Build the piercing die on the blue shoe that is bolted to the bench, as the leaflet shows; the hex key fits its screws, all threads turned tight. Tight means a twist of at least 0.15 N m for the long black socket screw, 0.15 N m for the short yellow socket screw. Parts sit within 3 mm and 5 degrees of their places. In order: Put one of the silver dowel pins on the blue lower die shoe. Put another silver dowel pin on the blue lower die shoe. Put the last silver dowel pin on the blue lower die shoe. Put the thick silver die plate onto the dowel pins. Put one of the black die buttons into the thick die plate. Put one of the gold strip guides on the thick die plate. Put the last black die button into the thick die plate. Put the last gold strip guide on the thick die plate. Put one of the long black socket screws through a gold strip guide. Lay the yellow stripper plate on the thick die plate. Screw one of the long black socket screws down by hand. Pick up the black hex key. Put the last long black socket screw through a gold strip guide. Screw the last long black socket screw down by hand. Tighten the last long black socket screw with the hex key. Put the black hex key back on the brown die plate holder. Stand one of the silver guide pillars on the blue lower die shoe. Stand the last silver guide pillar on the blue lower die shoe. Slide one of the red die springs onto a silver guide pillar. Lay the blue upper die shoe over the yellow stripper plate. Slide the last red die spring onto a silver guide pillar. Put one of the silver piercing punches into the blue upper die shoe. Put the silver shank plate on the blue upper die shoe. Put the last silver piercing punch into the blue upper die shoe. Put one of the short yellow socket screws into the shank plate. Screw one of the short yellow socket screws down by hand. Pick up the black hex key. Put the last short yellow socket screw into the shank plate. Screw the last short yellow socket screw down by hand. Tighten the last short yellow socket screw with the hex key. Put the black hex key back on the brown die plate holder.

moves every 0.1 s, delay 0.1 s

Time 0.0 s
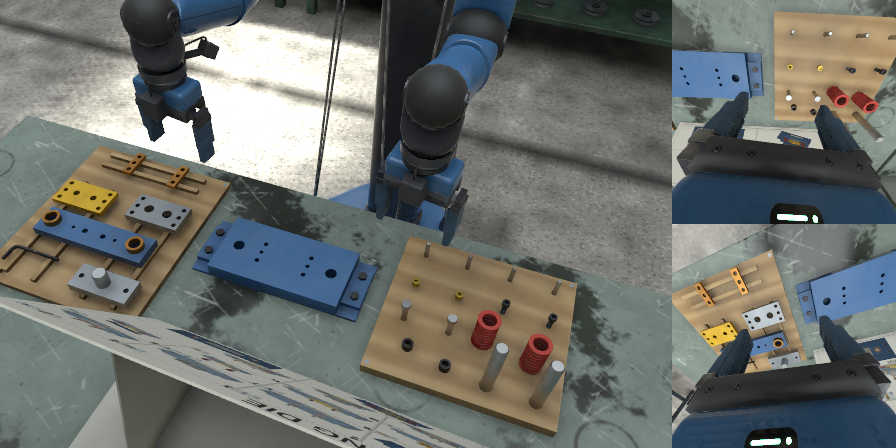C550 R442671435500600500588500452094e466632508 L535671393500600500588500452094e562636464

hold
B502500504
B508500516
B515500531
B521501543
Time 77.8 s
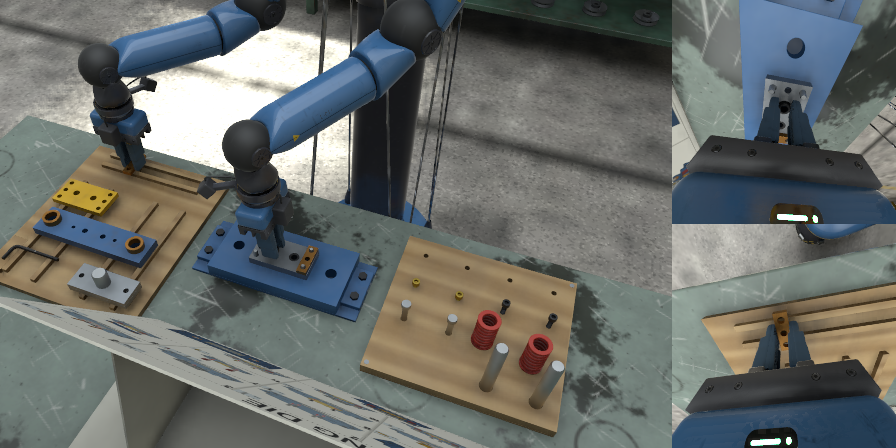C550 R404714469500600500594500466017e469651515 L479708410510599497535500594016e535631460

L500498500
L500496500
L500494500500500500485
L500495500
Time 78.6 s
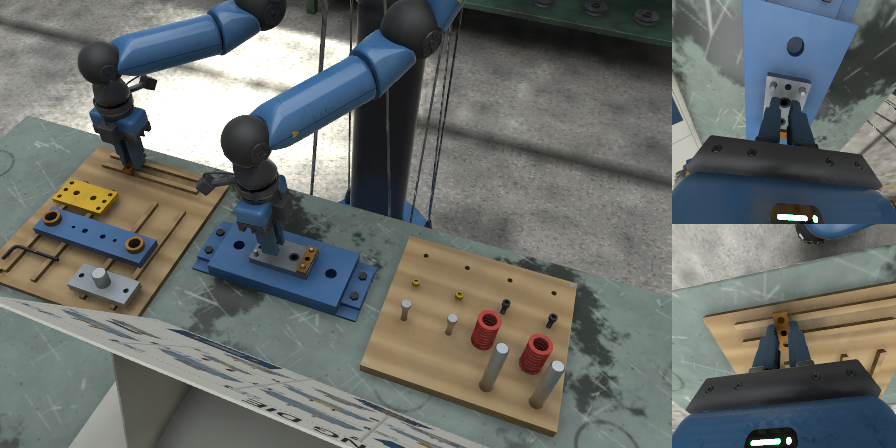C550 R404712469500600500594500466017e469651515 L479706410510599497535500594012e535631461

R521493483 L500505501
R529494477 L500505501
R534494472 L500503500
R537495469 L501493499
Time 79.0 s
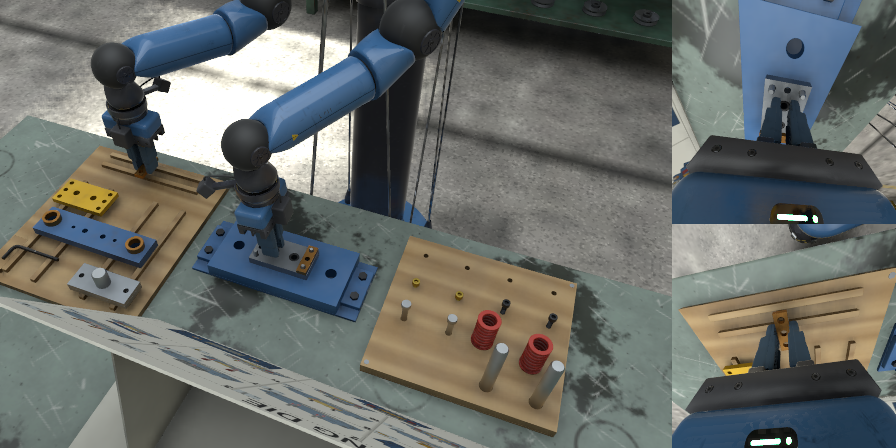C550 R414708461500600500594501466017e471651516 L479708411510599497535500594012e535630460

R538494468 L502483499500500501517
R538494469 L509484498500502501500
R538494469 L519490496500504500500
R538494468 L530495492501505500500
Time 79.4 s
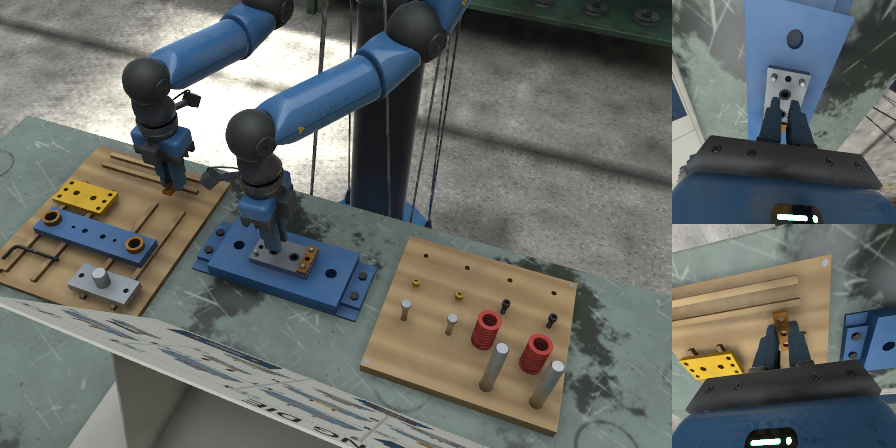C550 R431706447499600500594501466017e472651516 L482702410509600496537500593020e537633462

R538494468 L539499488501507501500
R539494468 L545501487501508501500
R539494468 L548501487501508501500
R538494468 L548501486501509501500
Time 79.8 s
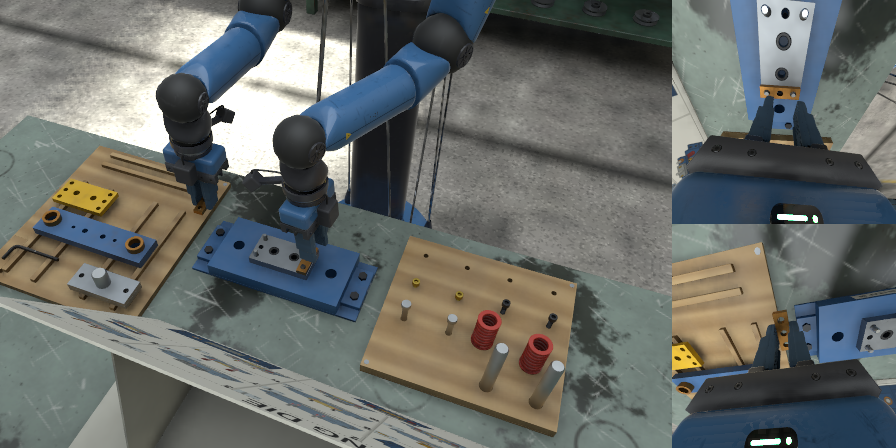C550 R448704433499600500594501466017e472650510 L500702405507600497546499589029e549639464

R537494469 L548501486501509500500
R536496470 L548501486501509500500
R533499472 L548501487501509501500
R527501478 L548500487501508501500
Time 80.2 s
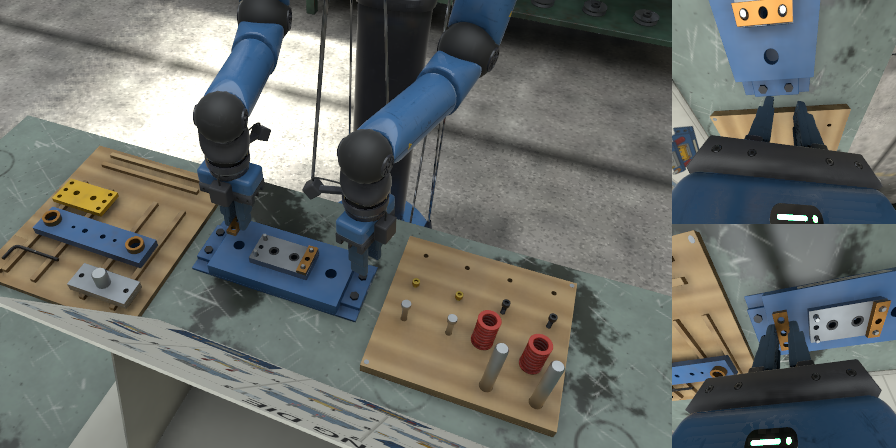C550 R465702419499600500594501466017e472649500 L521702399505600498558499581029e560644467

R520501484 L549500486500507500500
R512501490 L549500486500507500500
R506500495 L548501487501507501500
R502500498 L548500487501506501500
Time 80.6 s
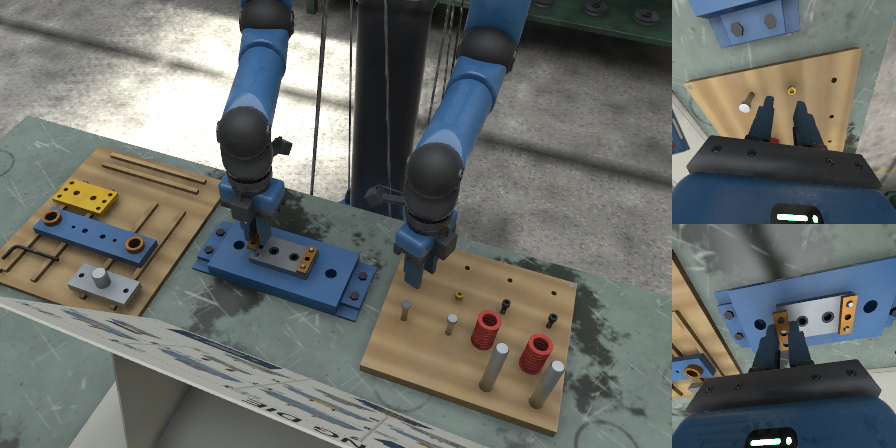C550 R473703413500600500594500466017e474647493 L543702392503600498567499574029e569646468

R501500499 L548500487500506500500
L546501487500506500500
L543501488501506501500
L535500489500505501500
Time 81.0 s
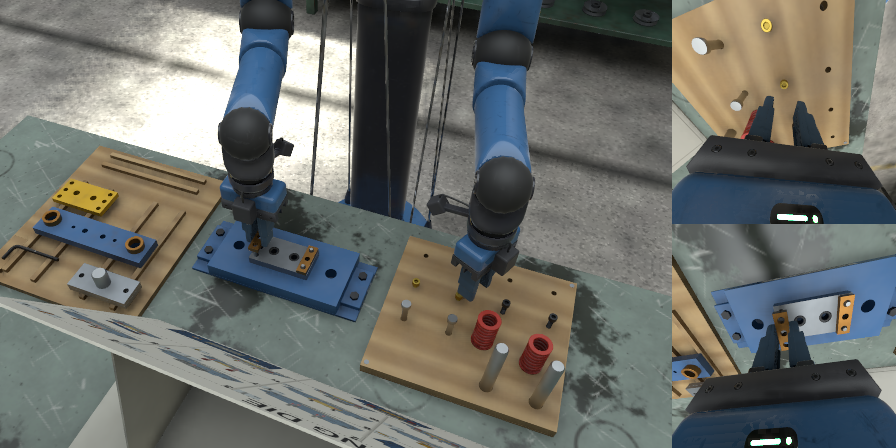C550 R473703412500600500594500466017e474647492 L564703387501600499574500567029e575646467

L526499492500504500500
L516499496
L509500498500501499500
L504500499
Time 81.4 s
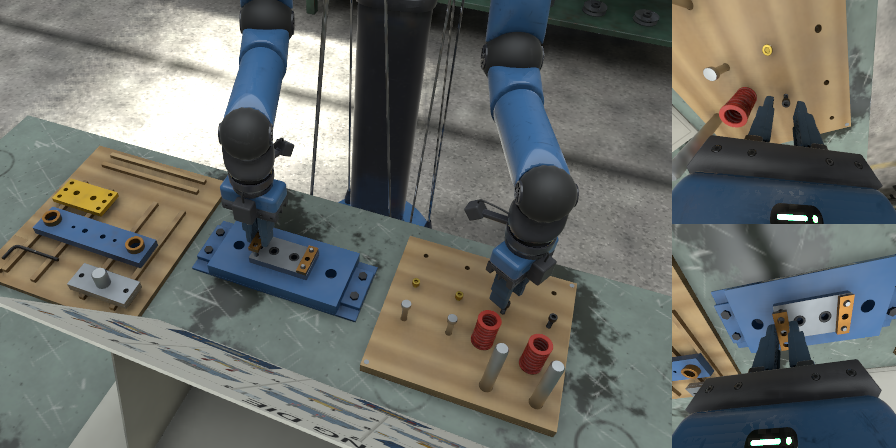C550 R473703412500600500594500466017e474647492 L575703384500600500577500563029e578645464

hold
L501500500
hold
hold
hold
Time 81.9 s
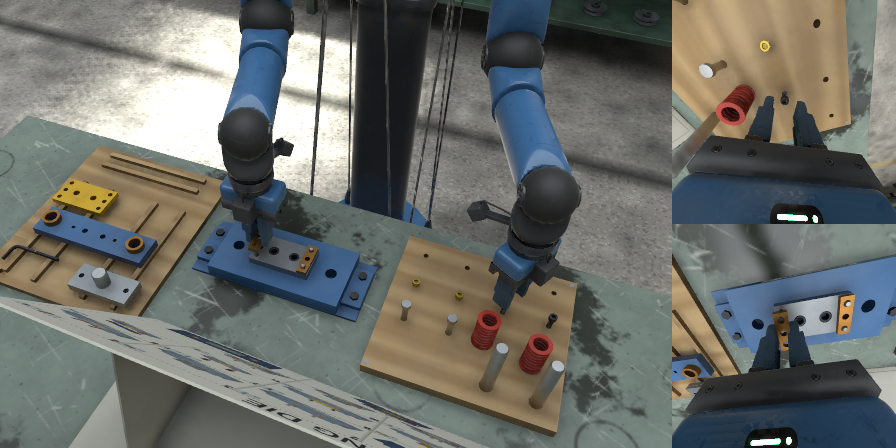C550 R473703412500600500594500466017e474647492 L575703384501600500578499563029e578645464

R500500500500501500500
R500502500
R500504500
R500505500
R500505500
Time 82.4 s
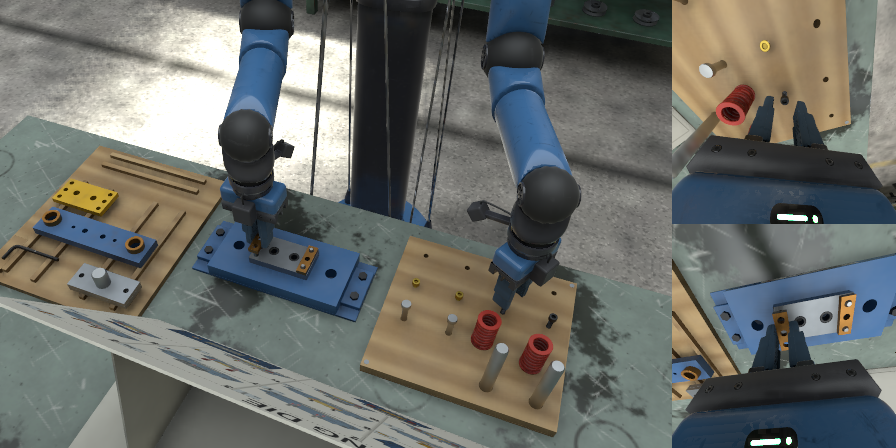C550 R473704412500600500594500465017e474647492 L575703384501600500578499563029e578645464

R500504500
R500505500
R500505501
R500505500
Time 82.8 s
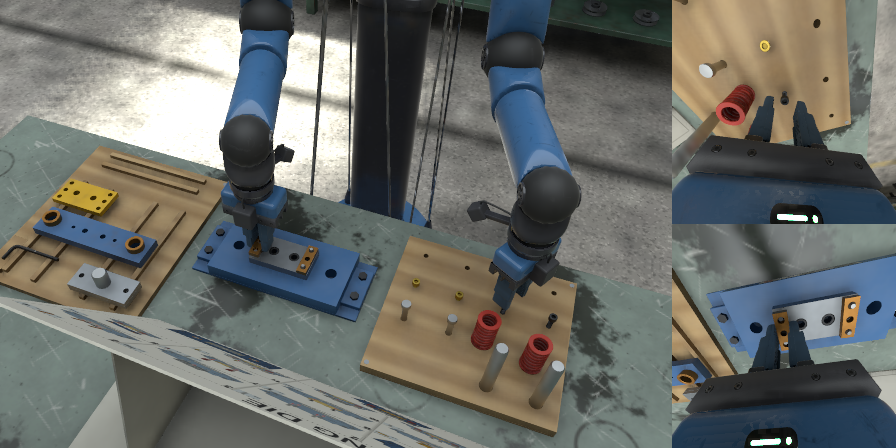C550 R473706412500600500594500465017e474647492 L575703384501600500578499563029e578645464

R500505500
R500503500
hold
hold
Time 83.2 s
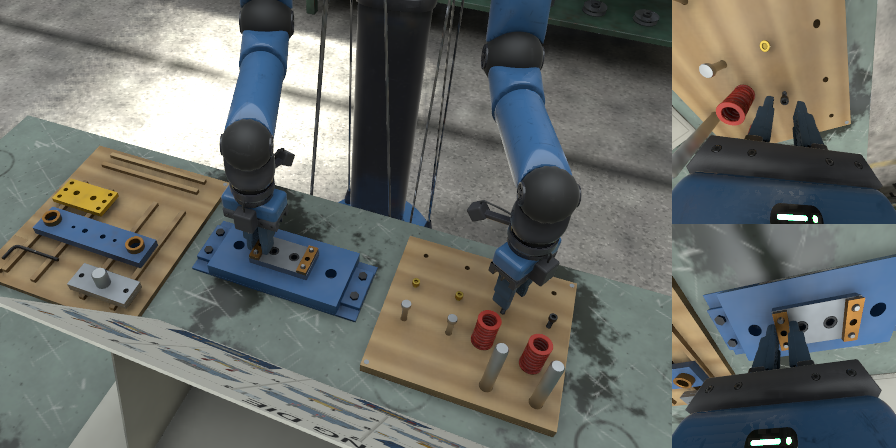C550 R473708412500600500594500465017e474647492 L575703384501600500578499563029e578645464

R500500500500500500511 L500506500500500501500
R500499500 L499511501
R500498500 L500512501
R500496500 L500509501500500500470
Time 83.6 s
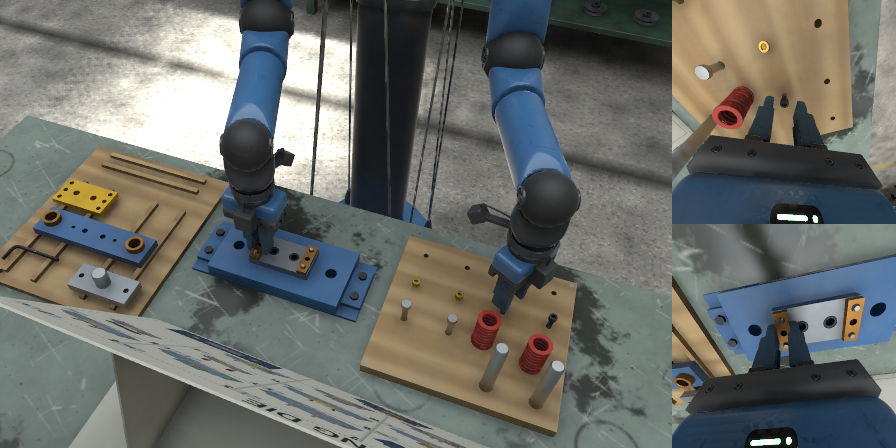C550 R473708412500600500594500465018e474647492 L575705384500600500578500563029e579645464

R499489501 L500505501
R497483502500500500540 L500502500
R491486504500496500540
R483492507500491500527 L500500500
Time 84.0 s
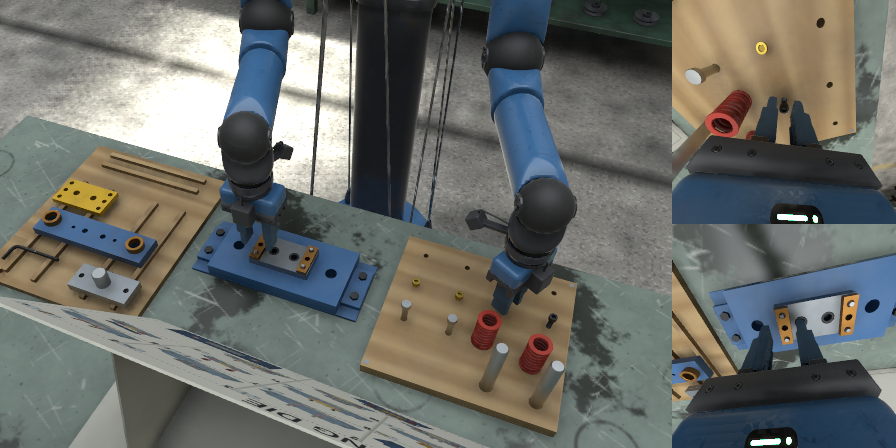C550 R473703412500600500594500465042e474647492 L575708384500600500578500563014e579645464

R472497511500486500500
R462500515500481500500
R457501517500478501500
R454501518500477501500
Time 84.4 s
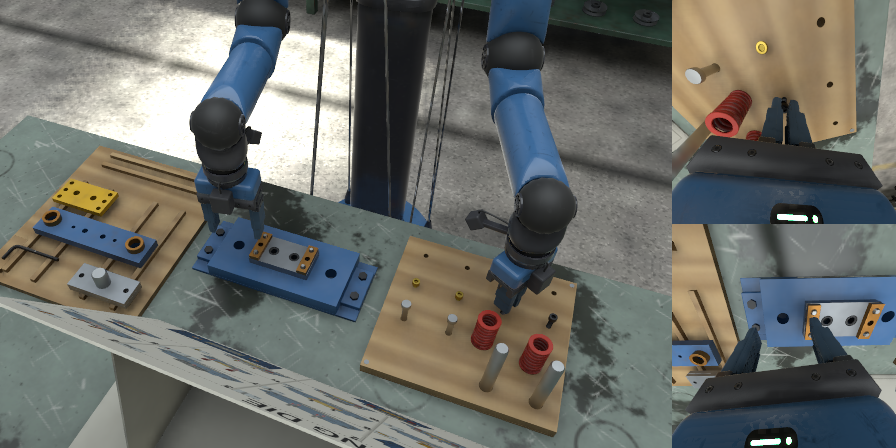C550 R461701417500600500599500486069e471648496 L575708384500600500578500563010e579645464

R453500518500476500500
R454501519501476500500
R454501519501476501500
R453501518500476501500
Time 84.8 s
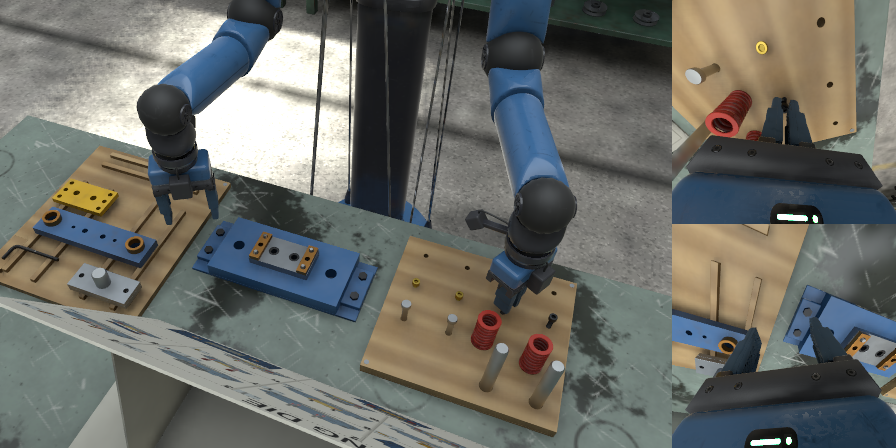C550 R440702425501600500598499522069e467649500 L575708384500600500578500563010e579645464

R453501518500475501500
R453500518500475501500
R453500518500475501500
R453500518500475501500
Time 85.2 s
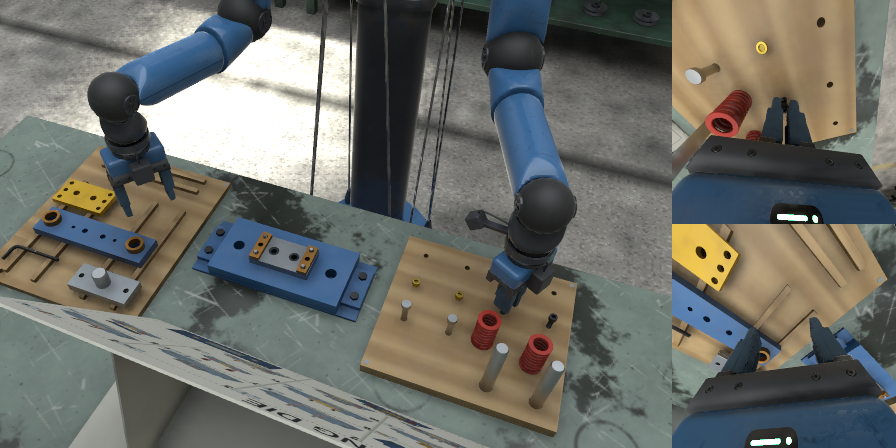C550 R419702433500600500583500556069e462648500 L575708384500600500578500563010e579645464

R453501518501475501500
R454500517501475501500
R458500516500477500500
R464501514500481500500
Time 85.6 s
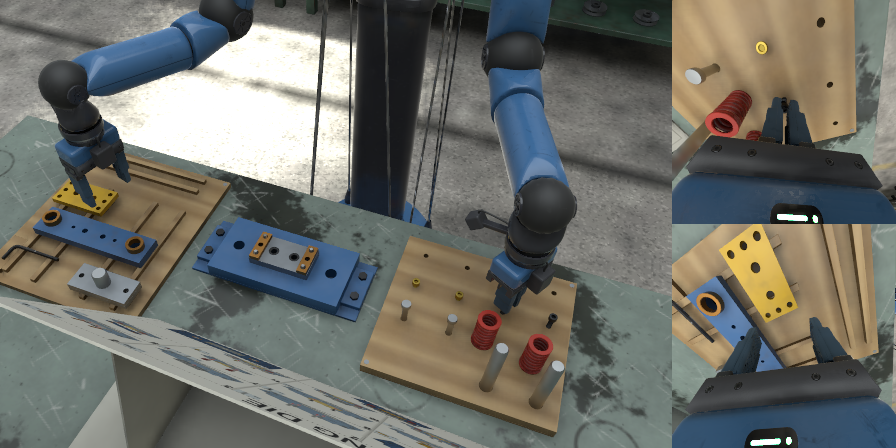C550 R398703441500600500555500583069e454646498 L575708384500600500578500563010e579645464

R475503510500487501500
R486506506500492501500
R494507503
R498506500
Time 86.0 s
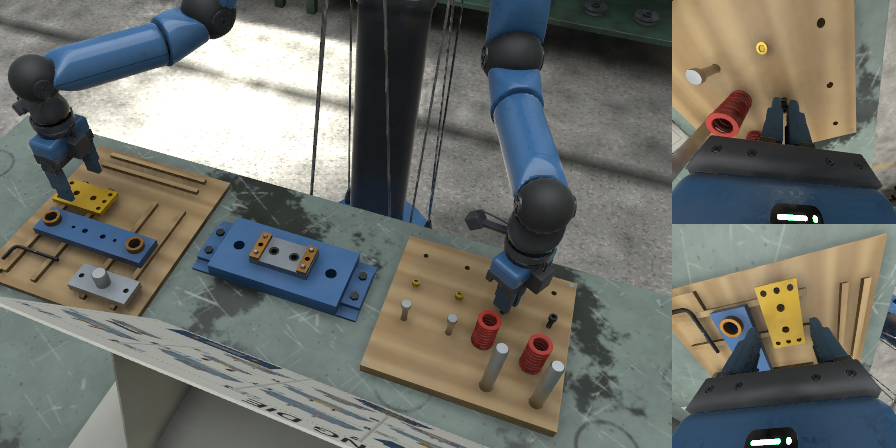C550 R386704446500600500536500593069e448644497 L575708384500600500578500563010e579645464

hold
R501501500
R500501500500499500500
hold
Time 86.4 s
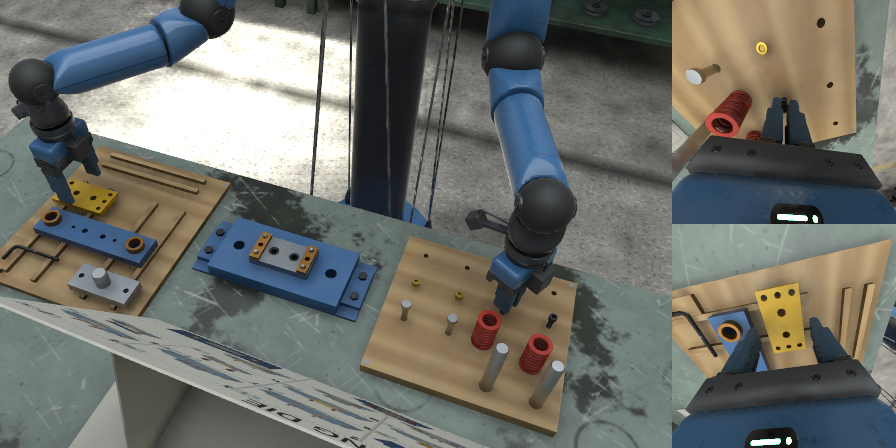C550 R386706446500600500536500593069e447644497 L575708384500600500578500563010e579645464

hold
hold
R501507500
R500515499500499500500
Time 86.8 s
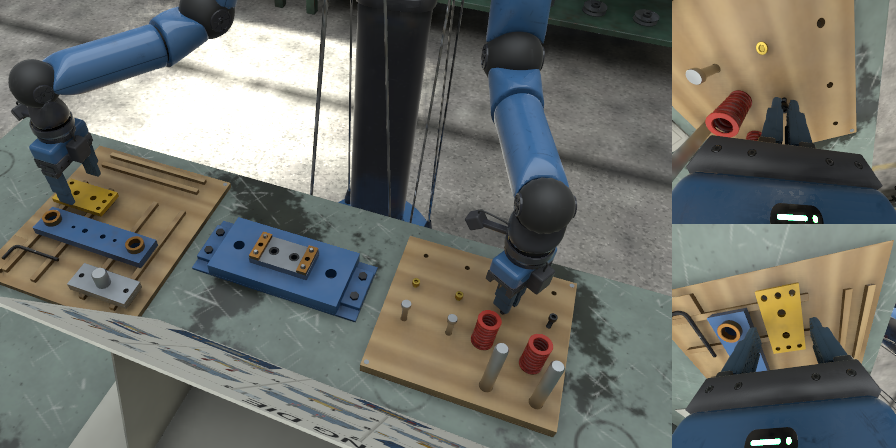C550 R385707446500600500535500594069e447644497 L575708384500600500578500563010e579645464

R500516499
R500513500
hold
hold
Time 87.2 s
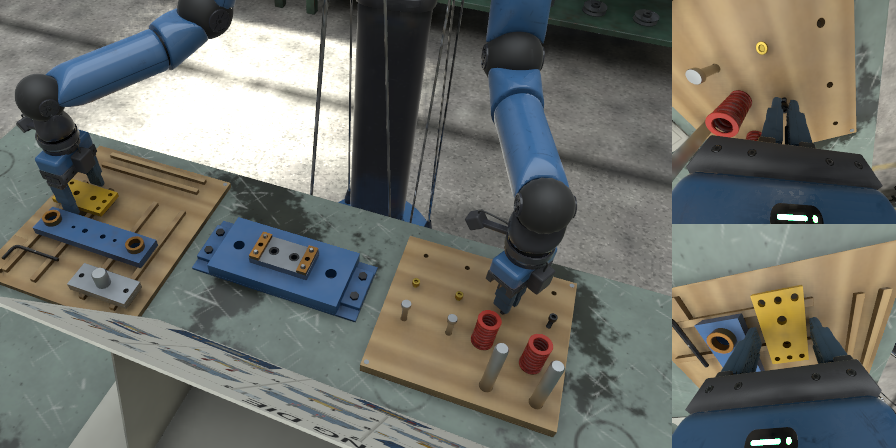C550 R386713446500600500534500594069e447643496 L575708384500600500578500563010e579645464

R500500500500500500460
R500501500500500500460
R500501500500500500460
R500500500500500500460
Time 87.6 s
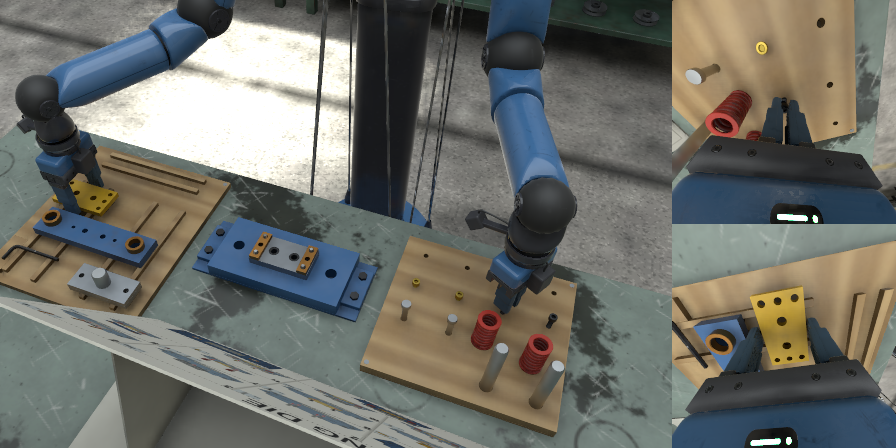C550 R386714446500600500534500594058e447643496 L575708384500600500578500563010e579645464

R500500500500500500490
R500500500500500500490
R500500500500500500490
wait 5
R500489500
R501478500
R506474497
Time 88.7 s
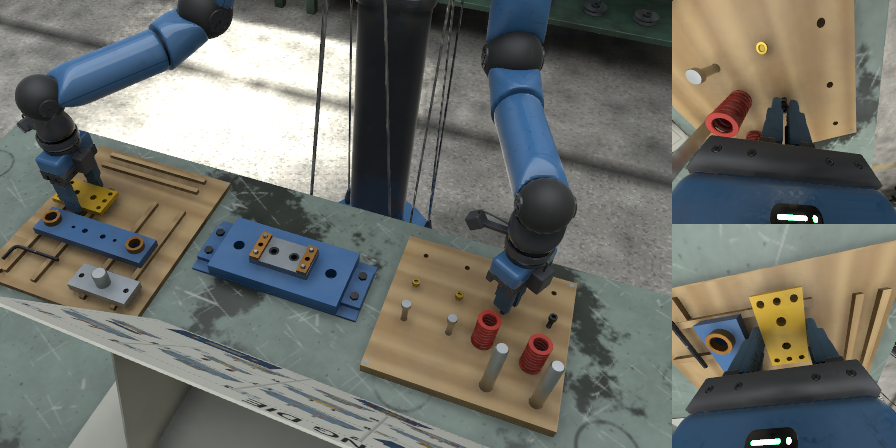C550 R386712446500600500534500594058e447644496 L575708384500600500578500563010e579645464

R514477494
R526485490
R536493487
R544497483
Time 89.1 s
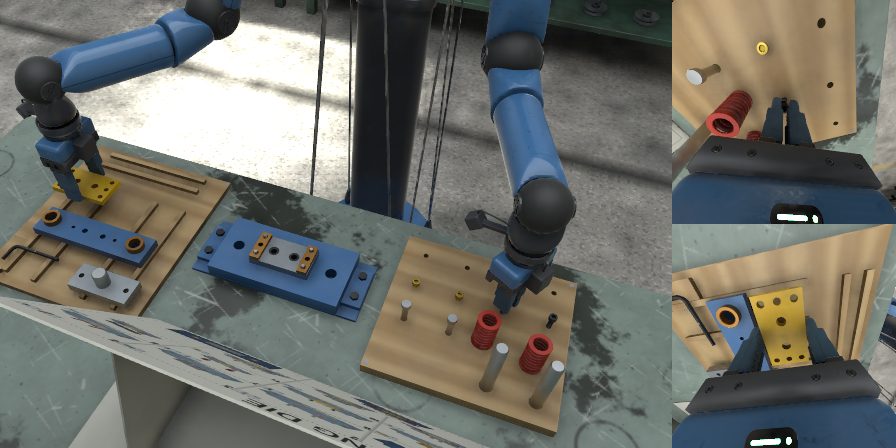C550 R392703443500600500534500594058e451645497 L575708384500600500578500563010e579645464

R548497481
R550497481
R550497481
R550497481
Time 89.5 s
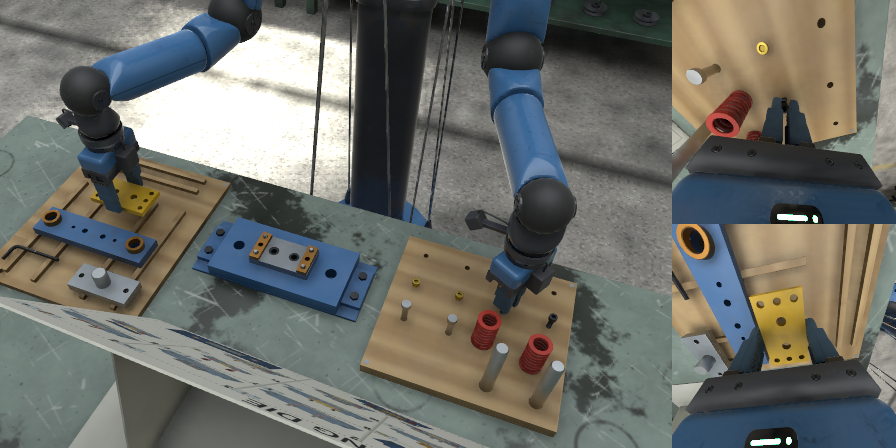C550 R413702435500600500534500594058e460648499 L575708384500600500578500563010e579645464

R550497481
R550497481
R550497481
R551497480
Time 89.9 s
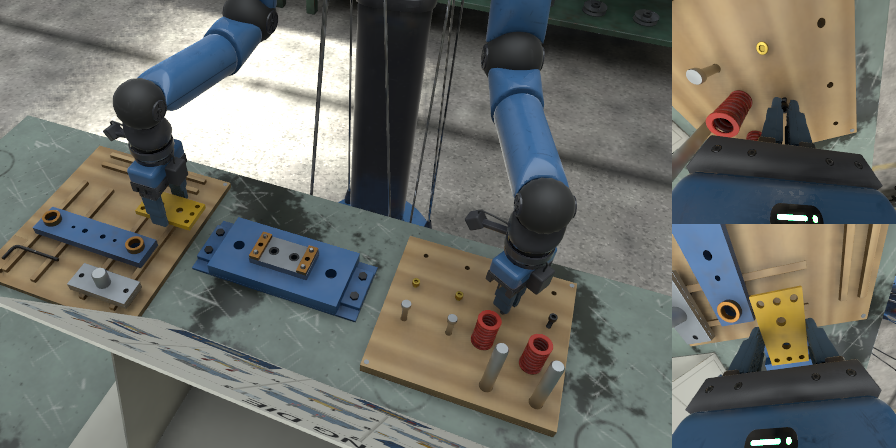C550 R435702427499600500534500594058e466649500 L575708384500600500578500563010e579645464

R550497480
R550498480500501500500
R550499480
R549499480
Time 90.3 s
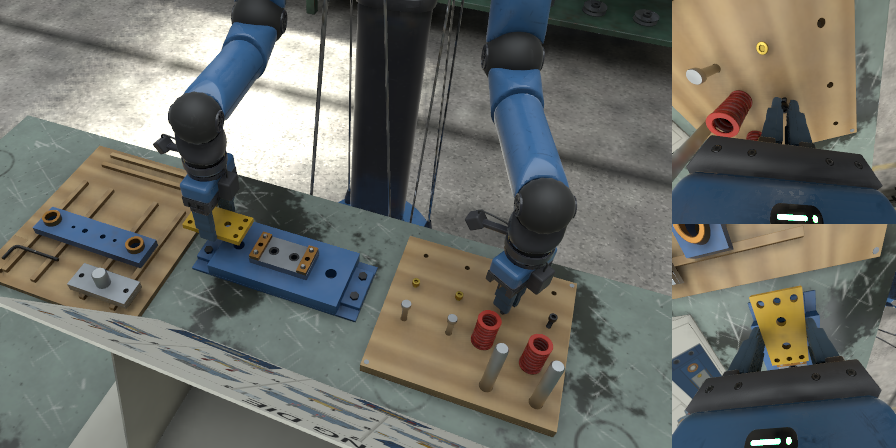C550 R457701418499600501535500594058e471648497 L575708384500600500578500563010e579645464

R547500482499500499500
R539500484
R530500488
R519499492
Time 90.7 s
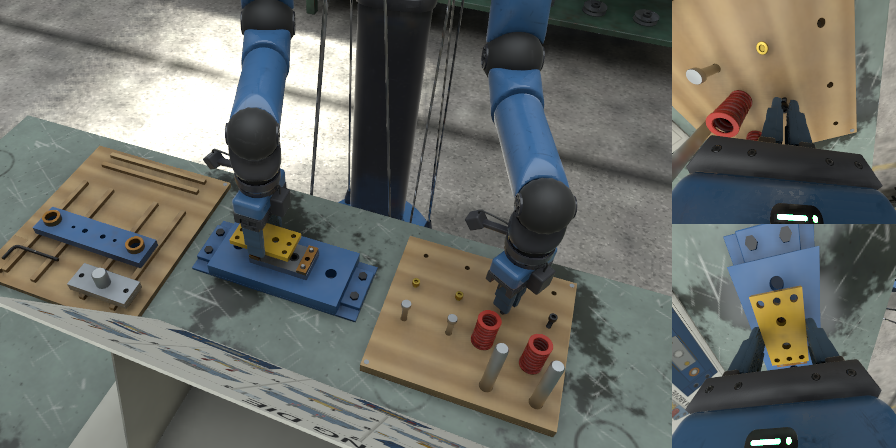C550 R477702411500600500535500594058e475646491 L575708384500600500578500563010e579645464

R510499496
R505498498
R502498499
R501498500
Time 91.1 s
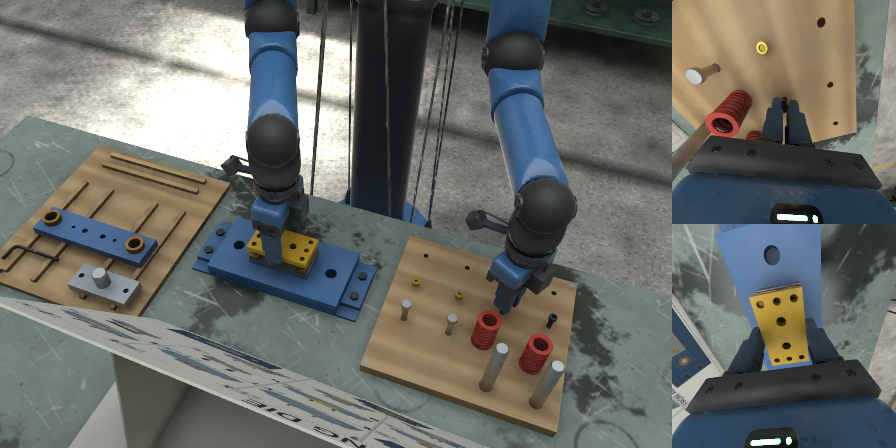C550 R483702408500600500535500594058e477645488 L575708384500600500578500563010e579645464

hold
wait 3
R500500501
R499502501
R499503501
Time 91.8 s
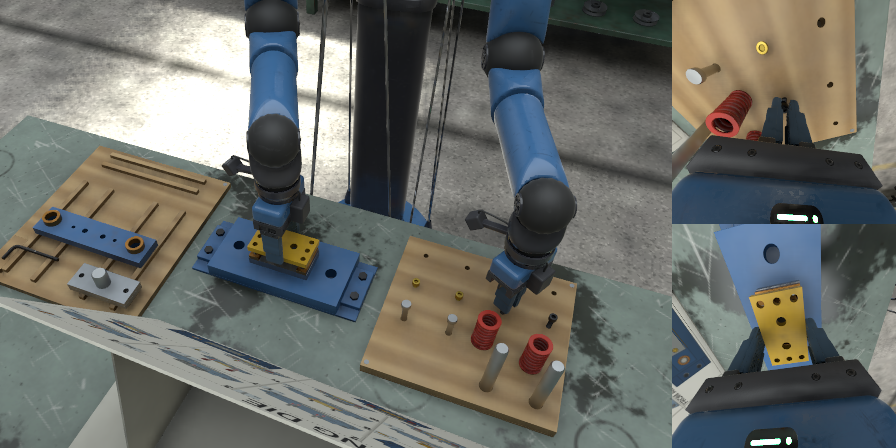C550 R484702408500600500535500594058e477645488 L575708384500600500578500563010e579645464

R500503501
R500502501
R500502501
R500503500
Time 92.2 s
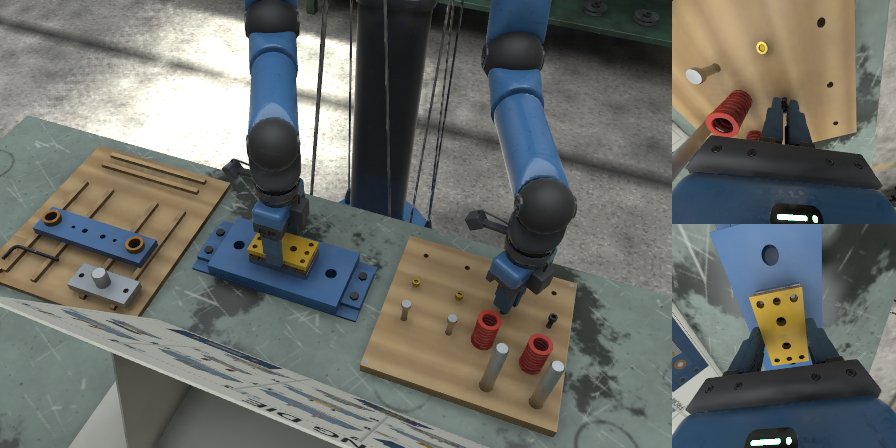C550 R483705409500600500535500594058e477646489 L575708384500600500578500563010e579645464

R500503500
R500502500
R500502500500500500500
hold
